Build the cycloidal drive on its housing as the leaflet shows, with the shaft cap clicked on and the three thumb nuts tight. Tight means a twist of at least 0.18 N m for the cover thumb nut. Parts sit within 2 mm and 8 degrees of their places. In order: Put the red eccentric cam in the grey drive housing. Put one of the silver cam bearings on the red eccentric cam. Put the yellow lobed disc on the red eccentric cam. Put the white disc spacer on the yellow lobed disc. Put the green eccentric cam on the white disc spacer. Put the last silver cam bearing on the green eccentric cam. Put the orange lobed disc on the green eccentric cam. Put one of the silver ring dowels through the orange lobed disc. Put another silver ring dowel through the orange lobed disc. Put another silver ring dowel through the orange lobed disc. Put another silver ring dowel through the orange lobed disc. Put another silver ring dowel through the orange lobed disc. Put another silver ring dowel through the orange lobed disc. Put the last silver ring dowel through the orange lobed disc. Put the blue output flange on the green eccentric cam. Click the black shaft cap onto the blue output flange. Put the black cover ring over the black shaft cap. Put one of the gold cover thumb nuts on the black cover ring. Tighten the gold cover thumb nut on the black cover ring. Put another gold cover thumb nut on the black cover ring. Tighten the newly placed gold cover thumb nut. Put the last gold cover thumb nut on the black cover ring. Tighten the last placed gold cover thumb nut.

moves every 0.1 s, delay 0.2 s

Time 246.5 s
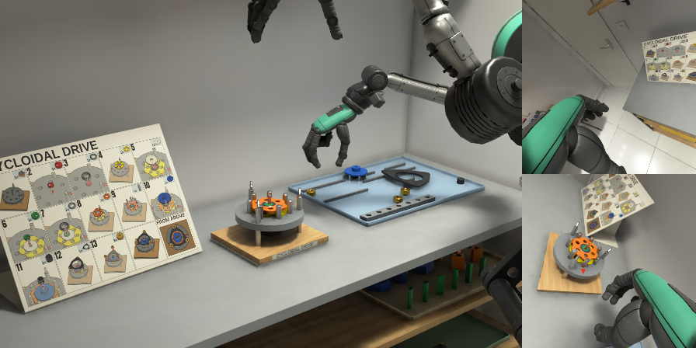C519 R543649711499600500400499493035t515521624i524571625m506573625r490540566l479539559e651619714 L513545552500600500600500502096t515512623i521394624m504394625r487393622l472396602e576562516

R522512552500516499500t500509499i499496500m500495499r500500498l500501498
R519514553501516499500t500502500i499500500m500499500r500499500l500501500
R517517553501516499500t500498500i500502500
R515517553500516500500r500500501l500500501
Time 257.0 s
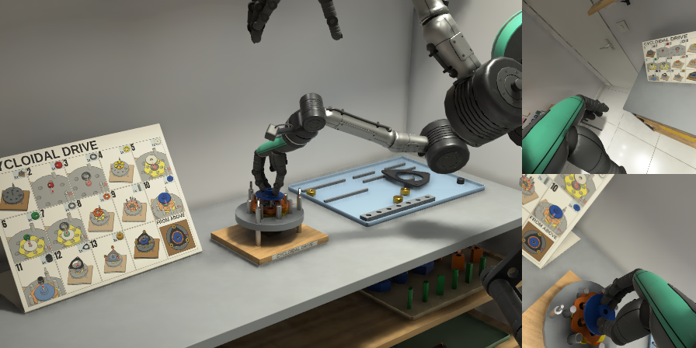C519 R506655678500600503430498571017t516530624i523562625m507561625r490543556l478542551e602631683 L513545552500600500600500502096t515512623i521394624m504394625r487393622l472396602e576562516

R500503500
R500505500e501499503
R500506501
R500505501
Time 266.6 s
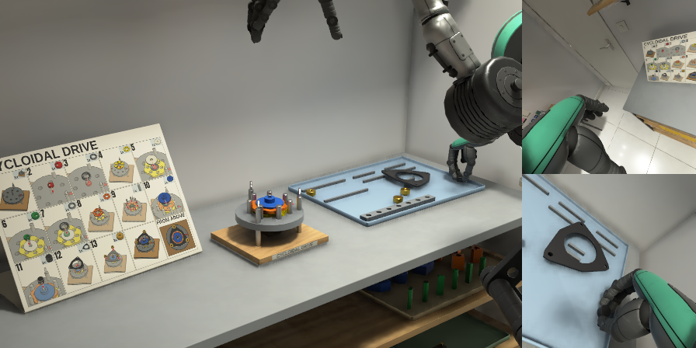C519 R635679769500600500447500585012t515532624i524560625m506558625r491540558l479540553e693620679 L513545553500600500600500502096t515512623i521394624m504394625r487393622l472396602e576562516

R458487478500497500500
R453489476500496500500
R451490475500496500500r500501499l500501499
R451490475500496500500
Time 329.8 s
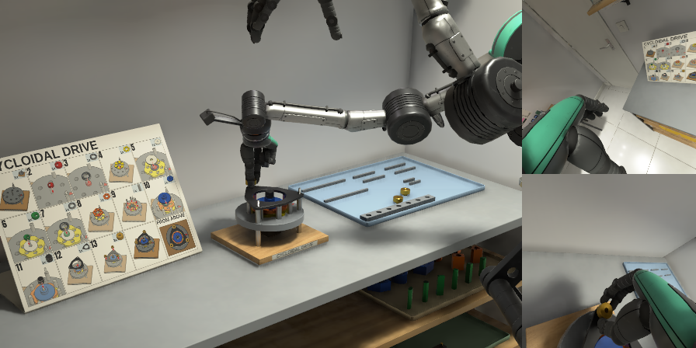C519 R496655691500600500501500600020t513528624i525564626m506562625r490543556l478542551e582615677 L513545552500600500600500502096t515512623i521394624m504394625r487393622l472396602e576562516

R501499500500448500500t500496500i500503500m500503500
R500499500500448500500t500498500i500504500m500503500r500499501l500499501
R500499500500448501500r500498502
R500499500500449501500t501500500r500497504l501497503
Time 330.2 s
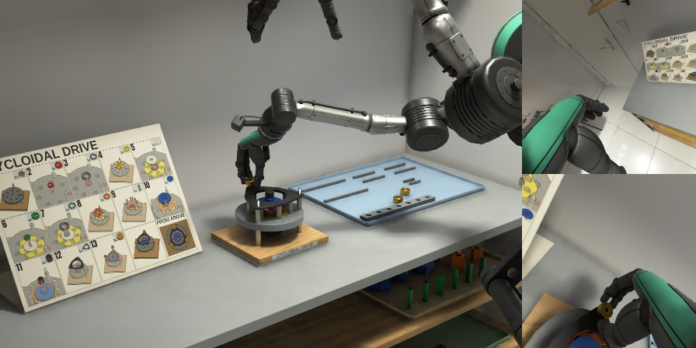C519 R496655691501600500433500574026t513525624i525567626m506566625r490543556l478542551e596621694 L513545553500600500600500502096t515512623i521394624m504394625r487393622l472396602e576562516

R500499501500449500500i499500499m501501500r500499506l501499505
R499499501500449500500t502500500r500500504l500500504
R499499502499449501500t501500500r500499503l500500503
R499499502499449500500r500500502l500500502
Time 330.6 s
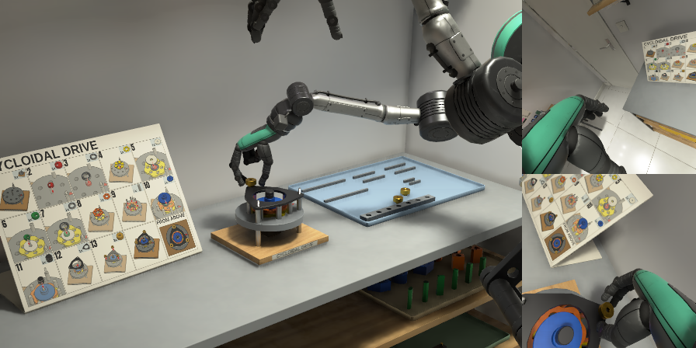C519 R496655691501600501400501507029t514525624i524569625m506568625r490540561l479539555e602617704 L513545552500600500600500502096t515512623i521394624m504394625r487393622l472396602e576562516

R498499502499449500500r500500502
R498499501499450500500r500500502l500500502
R499499500499458500500r500500502
R499498499499476500500r500500502
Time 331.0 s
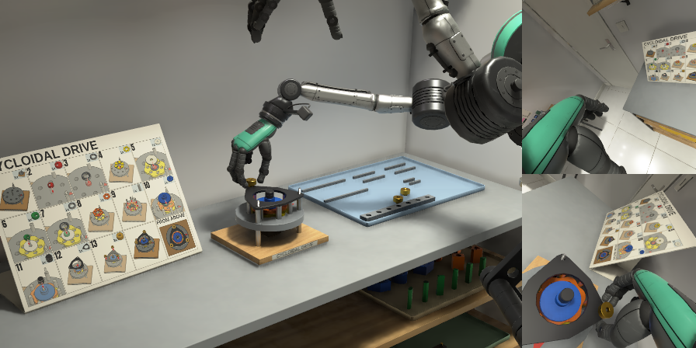C519 R495655691500600501423501437029t515525624i524569625m507568625r490540564l478539558e593609701 L513545553500600500600500502096t515512623i521394624m504394625r487393622l472396602e576562516

Rl501500501
Rm500501500
hold
hold
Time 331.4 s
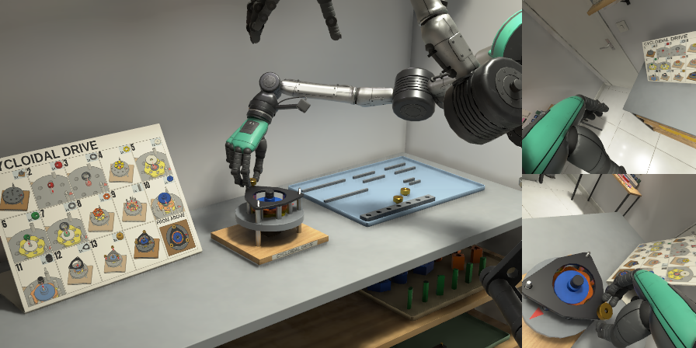C519 R495655691500600500445500416029t515525624i524569625m507568625r490540566l479539560e587605697 L513545552500600500600500502096t515512623i521394624m504394625r487393622l472396602e576562516

R500500500500502500500t500501500m500499500
R500500500500503500500t500505500i500496500m500496500
hold
R501500500500501501500t500504500m500496500
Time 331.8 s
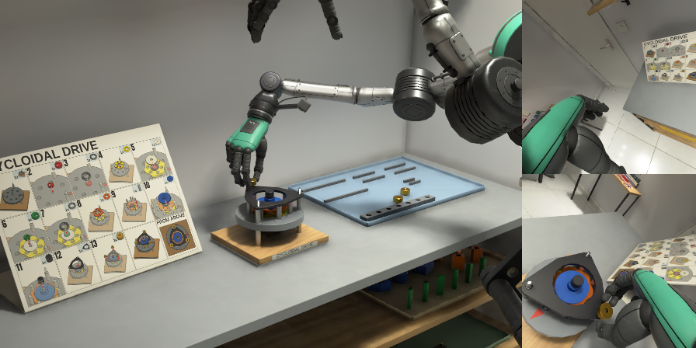C519 R495655691500600500443500418029t515525624i524569625m507568625r490540566l479539560e587606698 L513545552500600500600500502096t515512623i521394624m504394625r487393622l472396602e576562516

R501500500500504501500t500504500i500496500m500496500
R500500500500510500500t500499500i500496500
R500500500500525499500t501503499i500499500m500499500
R501500500500541500500t502510497i499497499m499497499r500500498l500500498
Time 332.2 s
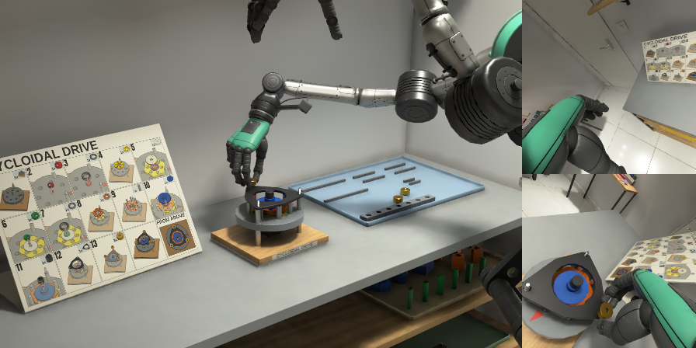C519 R495655691500600500439500421021t515529625i524565625m507564625r490540566l479539560e590608700 L513545552500600500600500502096t515512623i521394624m504394625r487393622l472396602e576562516

R502499500500549500500t502517495i499495498m499495498r500500497
R502499499499551501500t502516495i499493497m499494497l501500497
R501499499499551501500t502515496i499491497m500492497r500500497l501500497
R500499499499551500500r500500497
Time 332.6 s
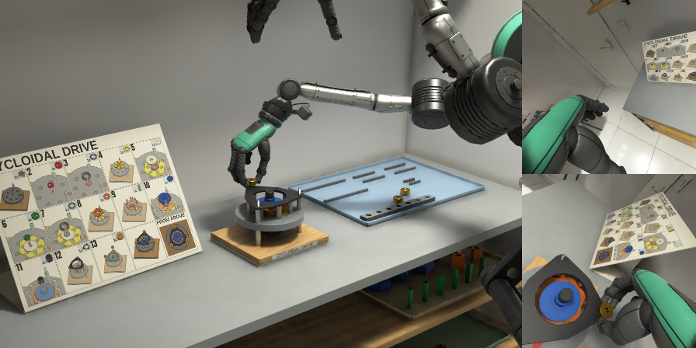C519 R496655691501600501405501468018t515531624i524565625m506564625r490540564l479539558e602614706 L513545553500600500600500502096t515512623i521394624m504394625r487393622l472396602e576562516

R500499499499551500500r500500497l500500498
R500499499499552500500i498491498r500500497l500500498
R500499499500552500500
R500499500500552499500r500501497l500501498
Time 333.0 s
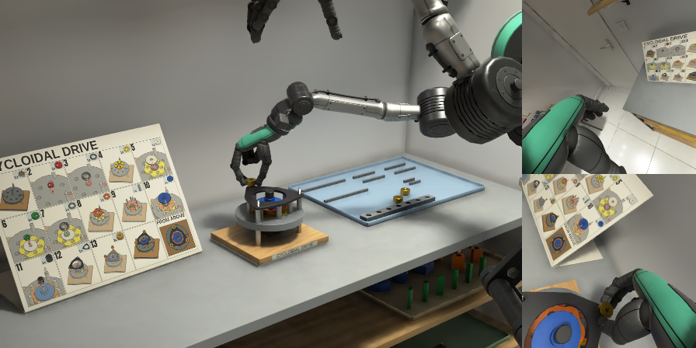C519 R496655691500600499409500541017t515531624i524564625m506563625r490540561l479539555e600619699 L513545552500600500600500502096t515512623i521394624m504394625r487393622l472396602e576562516

R500500500500552499500
R500500500500551499500
R500500500500550499500t502516495r499501498l500501498
R500500500500548499500
